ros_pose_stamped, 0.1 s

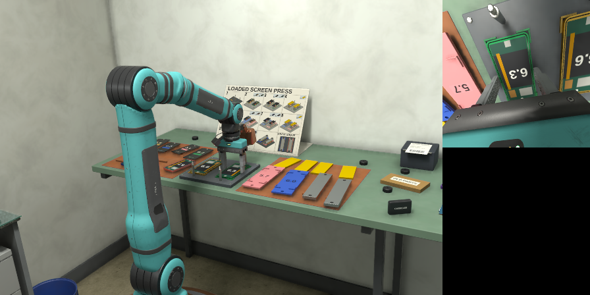R 546 -157 26, 0 0 -100, 33 95 0, 70. Base. Camera -1101 -532 683, 92 23 -32, 22 -97 -7
pose: {position: {x: 0.5460, y: -0.1574, z: 0.0263}, orientation: {x: -0.165, y: -0.986, z: 0.000, w: 0.000}}
gripper: {position: 0.0698}
base: {forward: 0.0000, left: 0.0000, turn_left: 0.000}

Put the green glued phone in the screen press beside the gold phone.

pose: {position: {x: 0.5463, y: -0.1569, z: 0.0252}, orientation: {x: -0.165, y: -0.986, z: 0.000, w: 0.001}}
gripper: {position: 0.0808}
base: {forward: -0.0001, left: 0.0000, turn_left: 0.000}
